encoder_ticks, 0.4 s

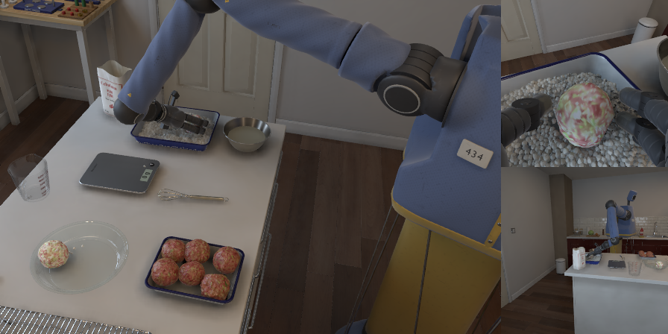R joints -20 105 -51 82 -79 18 -15, -19 -972 953, -83 7 -56, 9 100 0, 76, tips 0 -50 177, 15 49 178, -15 49 178. Torso joints 805. Base. Camera 1088 -60 1890, -67 -40 -62, -55 83 6
1822,3240,1464,2976,1152,2248,1883,76,0,-50,177,15,49,178,-15,49,178,805,0,0,2048

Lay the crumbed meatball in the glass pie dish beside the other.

1783,3231,1492,2970,1169,2250,1892,45,0,-33,177,15,30,178,-15,31,178,805,0,0,2048
